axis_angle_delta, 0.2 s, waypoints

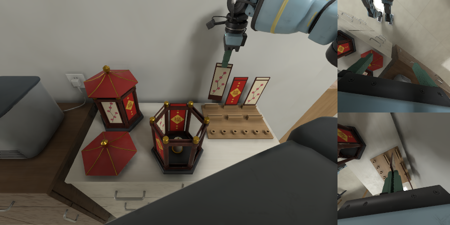R 538 -456 287, 1 -1 -100, 82 -57 1, 4. L 270 226 372, 0 0 -100, 0 100 0, 110. Base. Head -23 46. Camera 109 -31 578, 64 -27 -72, -39 -92 0

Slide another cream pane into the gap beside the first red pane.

right position: -3.6 2.5 2.4; rotation: 0.02 0.03 -1.00 9.0; gripper: 0.0
left position: 0.0 0.0 0.0
base: 0.0 0.0 0.0
head: 0.1 0.0
